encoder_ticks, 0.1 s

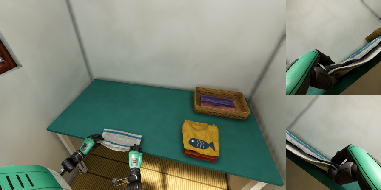R joints 13 27 -14 131 -2 -27 27, 578 -117 826, 77 26 -58, 55 18 81, 4, tips 16 42 122, 21 61 126, 3 61 125, -13 55 122, -27 56 109. L joints 13 25 -15 131 -4 -26 26, 578 114 825, 78 -25 -57, -54 18 -82, 6, tips 17 -39 123, 21 -60 125, 4 -59 125, -13 -55 122, -28 -57 109. Torso joints 106. Base. Camera 146 -350 1651, 74 26 -62, 31 -95 -4
2199,2358,1884,3542,2023,1741,2351,4,16,42,122,21,61,126,3,61,125,-13,55,122,-27,56,109,2192,2336,1880,3539,2002,1751,2342,6,17,-39,123,21,-60,125,4,-59,125,-13,-55,122,-28,-57,109,106,0,0,2048

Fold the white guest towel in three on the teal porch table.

2247,2390,1873,3562,2073,1644,2353,0,17,56,116,20,47,121,4,55,123,-13,55,121,-27,56,109,2242,2369,1869,3560,2053,1651,2343,0,16,-45,121,21,-55,124,4,-57,124,-13,-55,122,-28,-57,109,106,0,0,2048
